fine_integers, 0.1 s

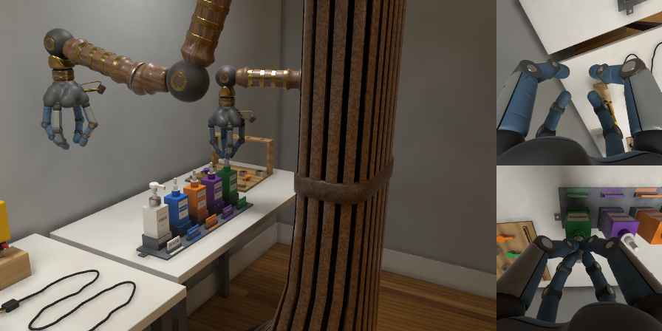R 397 -146 208, -1 3 -100, 70 71 1, 9, tips 0 -14 178, 13 0 179, 0 14 179, -16 0 178. L 614 363 340, 0 0 -100, -91 -43 0, 50, tips 0 35 178, 34 0 179, 0 -35 179, -35 0 179. Base. Camera -549 1271 698, 49 -82 -30, -86 -52 0
39654,-14627,20792,-11889,-28894,-352,901,0,-1423,17846,1330,-3,17868,-34,1438,17904,-1565,-29,17820,61447,36309,33996,26489,-16822,53,4993,0,3499,17848,3449,4,17862,1,-3454,17869,-3461,5,17858,0,0,0

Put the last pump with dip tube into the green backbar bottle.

39636,-14642,19248,-11896,-28920,-383,0,0,-253,17159,-458,-5,16778,-40,-438,16814,108,-30,16847,61450,36322,33986,26494,-16826,45,5070,0,3495,17853,3458,4,17839,1,-3470,17843,-3470,5,17836,-5,-5,-1
